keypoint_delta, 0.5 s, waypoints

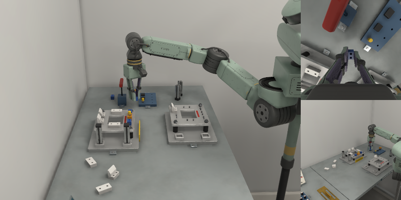R -73 593 1394, -1 100 0, 84 0 55, 15. Base. Camera 669, 0 40 92, 100 1 0

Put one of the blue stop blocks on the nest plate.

R599461464511500513490499489 B500500500
